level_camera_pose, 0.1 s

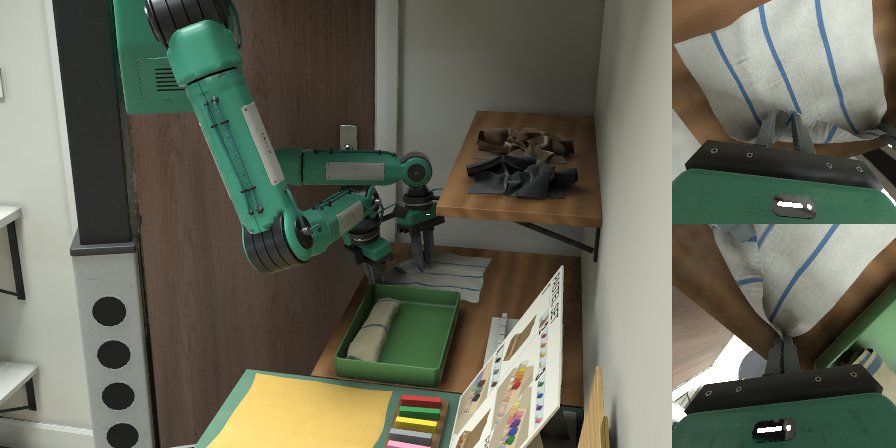R 78 810 1788, 20 96 20, 58 5 -81, 2. L 193 802 1900, 10 99 -10, -73 1 -68, 24. Base. Camera 1629, 0 35 94, 100 1 0
R520703697520596520558505419002 L548700725510599490427501432024 B500500500

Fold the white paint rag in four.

R520703697519596520558505419000 L548702725510599490427501432024
